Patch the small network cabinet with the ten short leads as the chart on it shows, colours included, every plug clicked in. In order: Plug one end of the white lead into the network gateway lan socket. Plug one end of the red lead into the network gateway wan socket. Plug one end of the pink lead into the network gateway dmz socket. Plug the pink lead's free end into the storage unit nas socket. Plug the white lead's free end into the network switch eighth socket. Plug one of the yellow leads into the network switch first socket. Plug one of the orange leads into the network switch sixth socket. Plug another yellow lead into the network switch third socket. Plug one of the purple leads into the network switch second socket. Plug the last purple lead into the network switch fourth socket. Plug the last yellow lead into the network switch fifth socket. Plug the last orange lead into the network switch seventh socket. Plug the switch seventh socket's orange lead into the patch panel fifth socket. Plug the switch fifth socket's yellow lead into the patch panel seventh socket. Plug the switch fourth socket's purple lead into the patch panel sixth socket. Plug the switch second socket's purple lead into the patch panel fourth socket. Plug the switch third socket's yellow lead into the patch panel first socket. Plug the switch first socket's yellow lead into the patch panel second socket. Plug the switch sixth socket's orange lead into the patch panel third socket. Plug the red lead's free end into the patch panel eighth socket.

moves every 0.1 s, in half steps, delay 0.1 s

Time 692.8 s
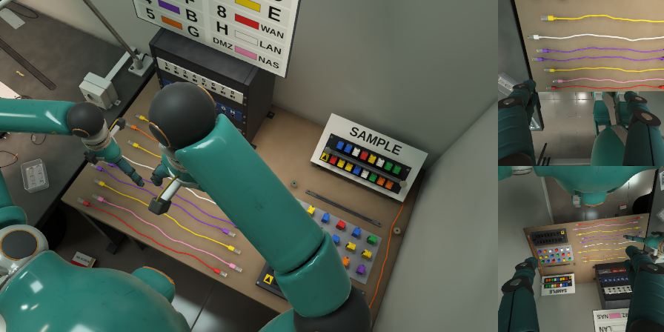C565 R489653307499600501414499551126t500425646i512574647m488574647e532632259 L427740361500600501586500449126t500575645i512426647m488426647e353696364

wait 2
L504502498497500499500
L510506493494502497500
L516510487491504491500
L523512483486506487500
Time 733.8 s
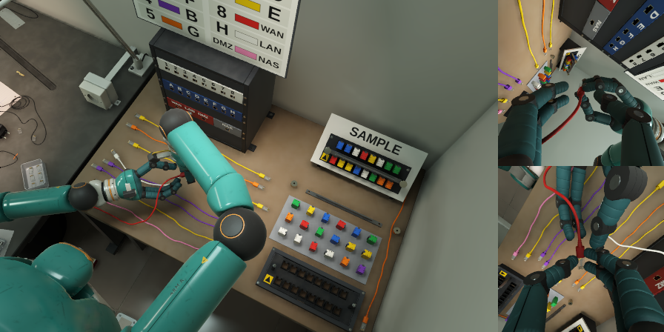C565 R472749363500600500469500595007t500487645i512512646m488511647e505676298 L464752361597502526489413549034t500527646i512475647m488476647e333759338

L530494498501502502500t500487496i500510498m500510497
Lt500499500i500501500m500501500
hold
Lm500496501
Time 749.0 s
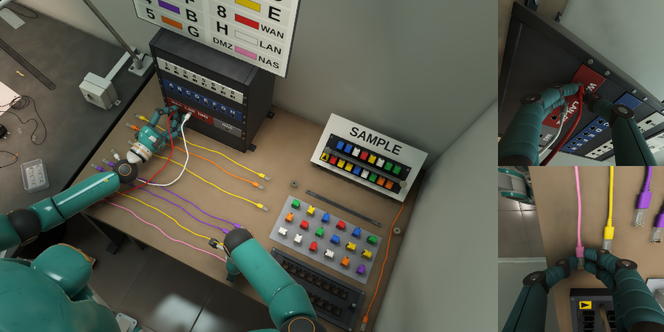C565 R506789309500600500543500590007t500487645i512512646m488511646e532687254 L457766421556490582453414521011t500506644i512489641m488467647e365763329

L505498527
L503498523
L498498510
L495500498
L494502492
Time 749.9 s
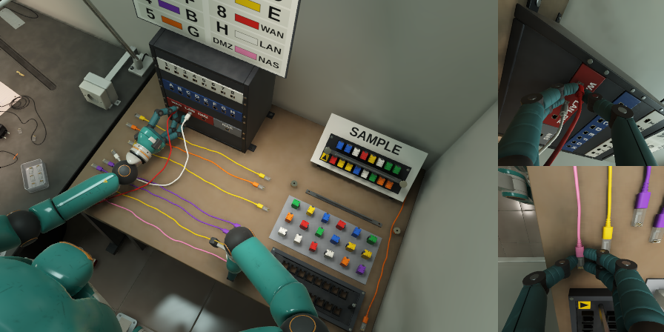C565 R506789309500600500543501590007t500487645i512511646m488511646e532687254 L457766420556489582453414521012t500507645i512489643m488467647e364764328

Lt500501498i500497502m500513500
Lt500528499i500479504m500504500
Lt500532498i500476504
Lt500526499
Lt500506500i500495500
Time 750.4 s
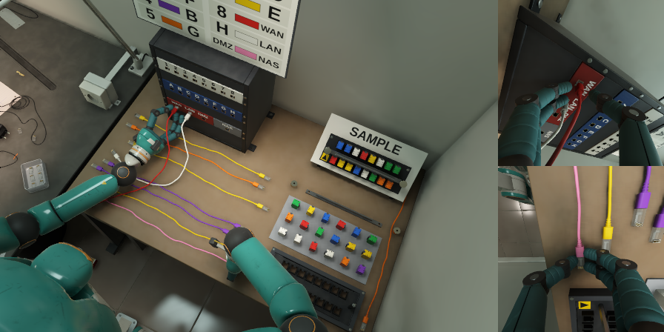C565 R506789309500600500543500590007t500487645i512511646m488511646e532687254 L456766419556489582453414521043t500532644i512470647m488472647e363765326

Lt500496501i500503499
hold
Lt500496501i500503500
hold
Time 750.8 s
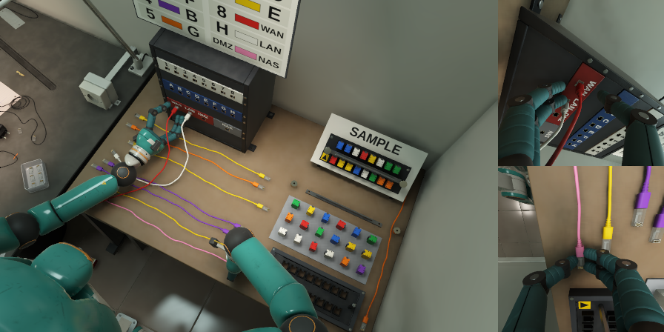C565 R506789309500600500543500590007t500487645i512511646m488511646e532687254 L456766419556489582453414521043t500531645i512470646m488471647e363765327

hold
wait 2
R500498500 L498500496501500502500
R500468500 L487500480508500516500
R498434505500498500500 L474500464515500533500
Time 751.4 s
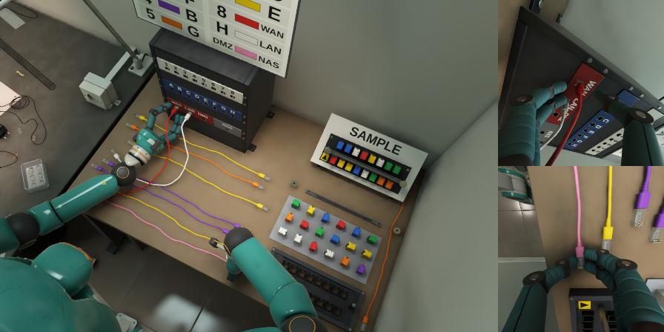C565 R506788309500600500543500590007t500487645i512511646m488511646e532687254 L456766419556489582454414520042t500530646i512471647m488471647e363765326

R483418527500486500500e495456507 L472500467522500545500
R466420552500474500500t500511496i500494498m500494498 L478502480527500551500
R454436576500468500500 L482506491530500557500
R447450589500466500500 L481506494530500557500
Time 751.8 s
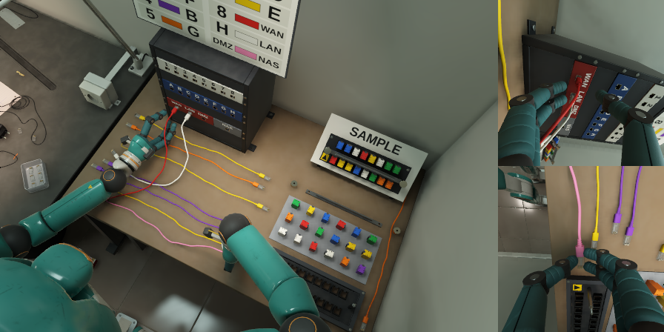C565 R501771317500600501531500595007t500487645i512512646m488511646e530679259 L450766412559495581487401503042t500530646i512471647m488471647e353769323

R440458592500464500500 L481506494530500557500
R440458592500464500500e459490589 L477504492527500556500
R442458592500464500500e453490586 L461506486524500550500
R443458593500464500500e448494582 L442512481520500539500
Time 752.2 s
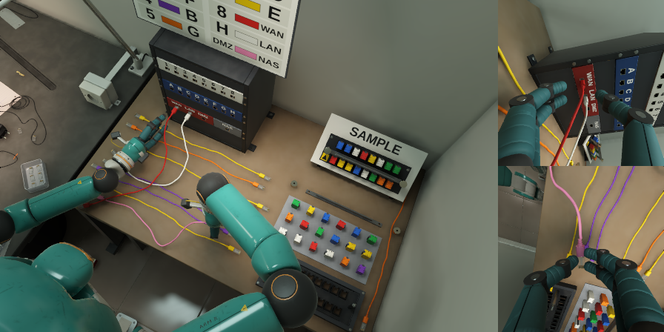C565 R490762335500600500507500600007t500488645i512512647m488511647e524678274 L446767411559502581524404484042t500530646i512471647m488471647e345765330

R440460592500464500500e443498580 L429512465505500509500
R441460590502466499500e440498575 L430504449485502476500
R451464578502470499500e444498561 L459492436472510460500
R462472561500476500500e451498548 L496482428465518460500
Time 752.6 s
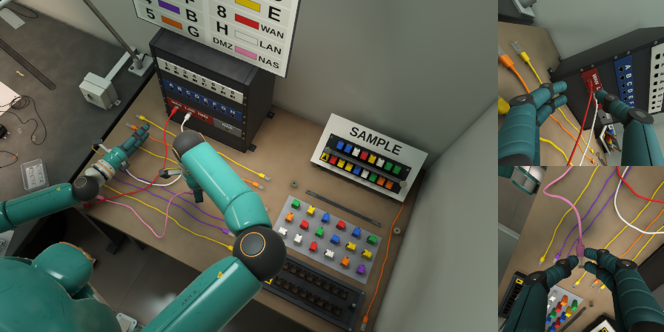C565 R477753355500600500481500598007t500488645i512512647m488511647e512677291 L432769403559504580532407481042t500530646i512471647m488471647e329765326

R479486534500486500500 L530472423463526463500
R495496512 L551470421460532467500
R501500502503500501500 L557468420459536470500
L557468420460538471500
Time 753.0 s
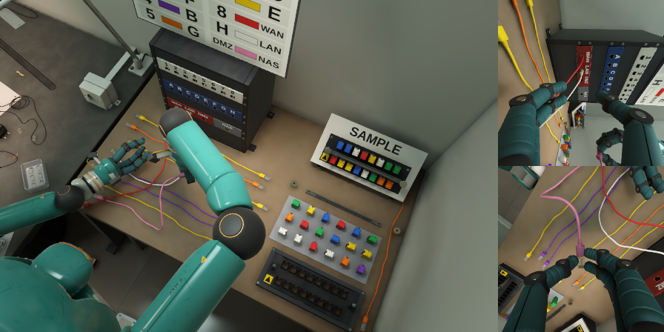C565 R472749363500600499469501595007t500488645i512512647m488511647e505676298 L437764386574506567503400506042t500530646i512471647m488471647e323765323

L559470424460536471500
L561472432460536471500
L563482453466532475500
L560494477474524480500
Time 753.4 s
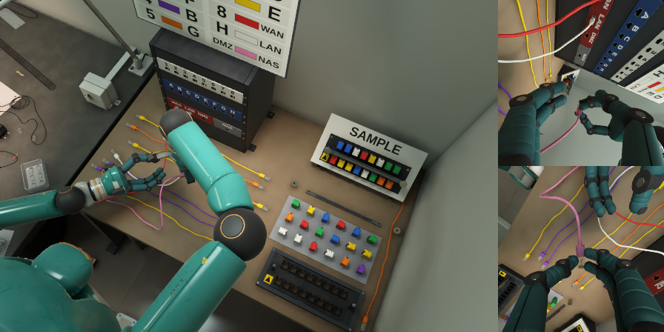C565 R472749363500600500469500595007t500488645i512512647m488511647e505676298 L452756368592503539486410541042t500530646i512471647m488471647e326762331

L538500491485514490500
hold
L498500501500502500500
hold
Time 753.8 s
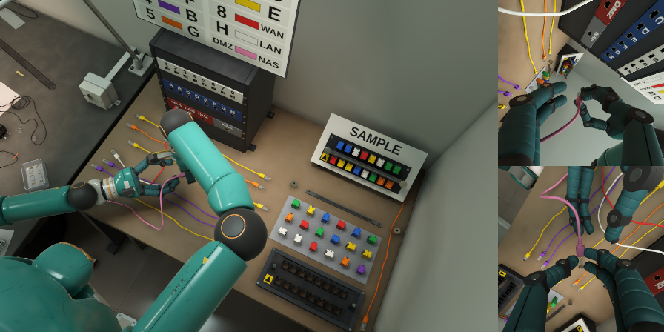C565 R472749363500600500469500595007t500488645i512512647m488511647e505676298 L459756366595500531484415550042t500530646i512471647m488471647e330761333

L501500502
hold
hold
R500498500
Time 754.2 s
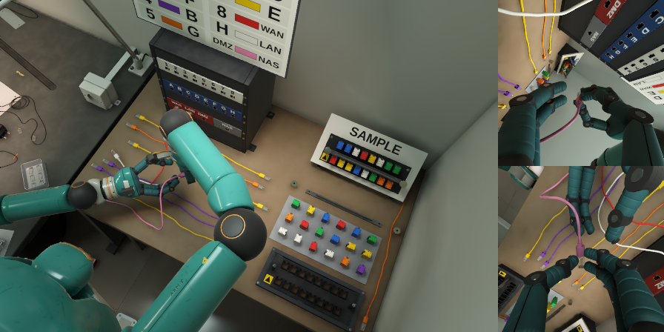C565 R472749363500600500469500595007t500488645i512512647m488511647e505676298 L459756366595500530484415550042t500530646i512471647m488471647e330761334

hold
hold
R501500497
hold
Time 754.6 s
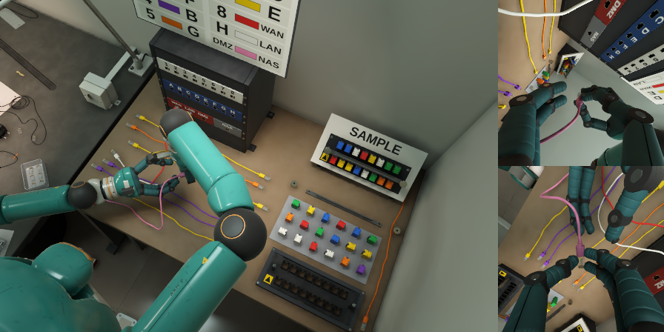C565 R472749363500600500469500595007t500488645i512512647m488511647e506676298 L459756366595500530484415550042t500530646i512471647m488471647e330761334

R500500500
hold
L505494488500502500500t500495500i500505500m500505500
L514482470504508503500
L527476465505510504500t500495500i500505500m500505500
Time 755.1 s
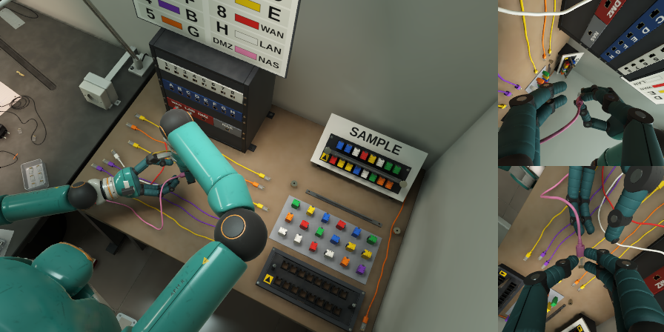C565 R472749363500600500469500595007t500488645i512512647m488511647e506676298 L459755365595500530484415550040t500529646i512472647m488472647e330761334

L542482480504506503500t500491497i500507498m500507498
L539492493t500499500i500501500m500501500
L520498499
L504498500500502500500i500499501
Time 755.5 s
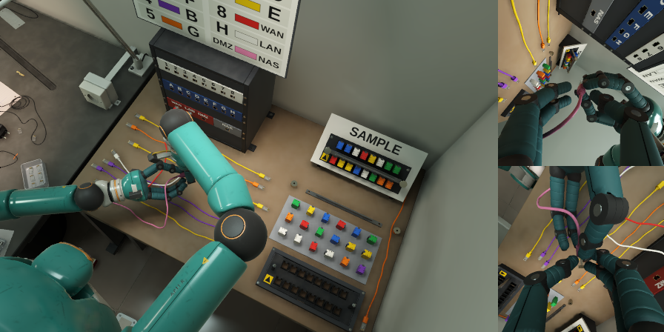C565 R472749363500600500469500595007t500488645i512512647m488511647e506676298 L467751360597501526488413548026t500521644i512478646m488479646e336759338

hold
hold
hold
Lt500480497i500515498m500490500
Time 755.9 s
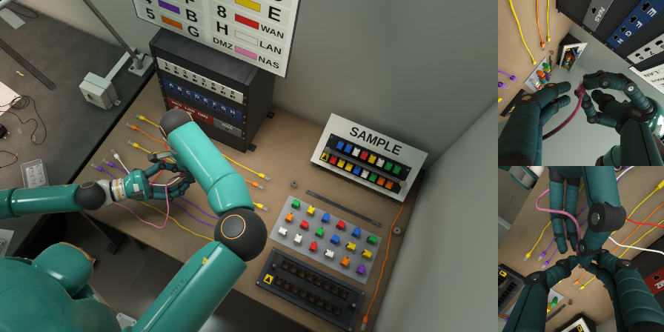C565 R472749363500600500469500595007t500488645i512512647m488512647e506676298 L467751360597501525488413549030t500524645i512477647m488477647e336759339

Lt500478497i500522492
Lt500482497i500522491m500492500
Lt500489497i500521489
Lt500484493i500521489
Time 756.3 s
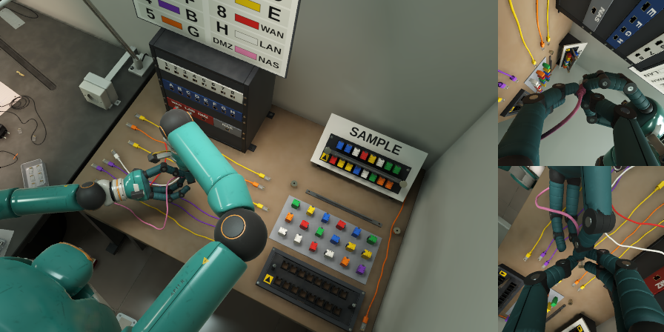C565 R472749363500600500469500595007t500488645i512512647m488512647e506676298 L467751360597501525488413549013t500509645i512489644m488468647e336758339

Lt500482492
Lt500483492i500520489
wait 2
Rt500505498i500496499m500496499
Rt500500499i500499500m500499500
Rt500499500i500502500m500502500
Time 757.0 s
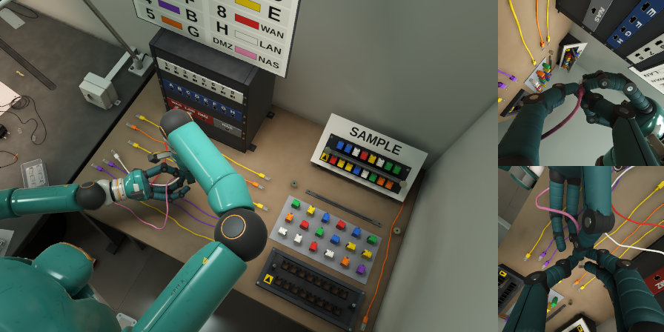C565 R472749363500600500469500595007t500487646i512512647m488512647e506676298 L467751360597501525488413548012t500508645i512489644m488467647e336759339

Rt500498500i500503500m500503500
Rt500497500i500504500m500504500
Rt500492500i500508500m500507500
Rt500490500i500509500m500509500
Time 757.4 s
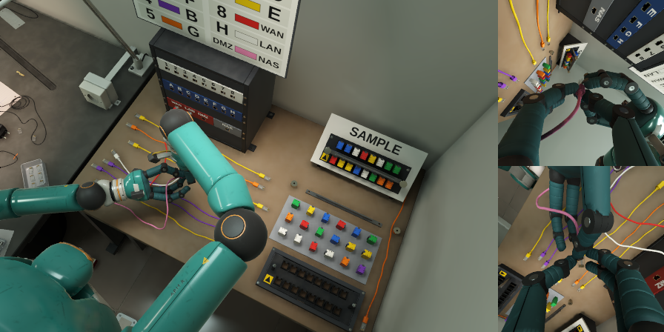C565 R472749363500600500469500595012t500485646i512515647m488514647e506676298 L467751360597501525488413549012t500507645i512489644m488467647e336759339

hold
hold
hold
hold
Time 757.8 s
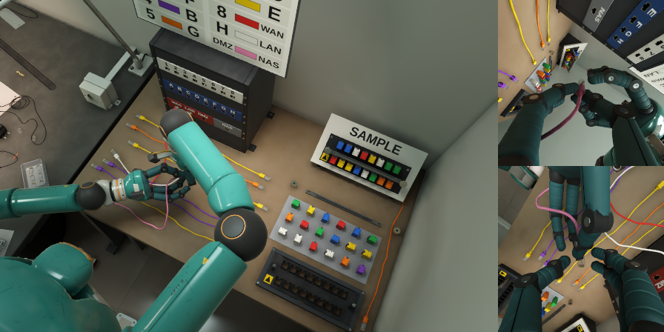C565 R472749363500600500469500595031t500475646i512523647m488523647e506676298 L467751360597501525488413549012t500507645i512489644m488467647e336759339

hold
R500484500
R500454500
R516442492504492495500
R543460475511476487500
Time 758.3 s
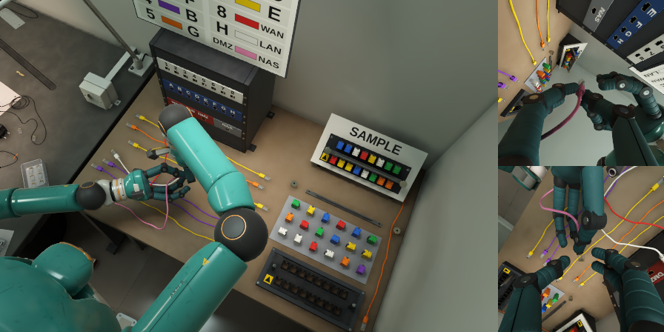C565 R472742363500600501469499595031t500475646i512524647m488523647e506674297 L467751360597501525488413549012t500507645i512489644m488467647e336759339

R563484465519464481500 L496508514496494502500
R572500460525456478500e556480425 L491518539494484505500
R571508458525454478500e556486418 L488528563491474509500
R571510458524454476500e554494413 L486532580488468511500
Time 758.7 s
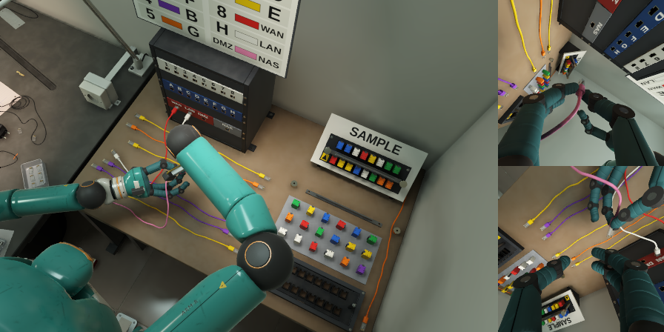C565 R488739354514597521439491579031t500475646i512524647m488523647e518668280 L466755368593506535486415551012t500507645i512489644m488467647e337760338

R572514460524454476500e551502408 L486536584486464512500e526518480
R573508462526454477500e545504397 L487532588488464511500e534514480
R572512457526454477500e540510391 L503530587486464512500
R571510458526454477500 L529512584487466509500
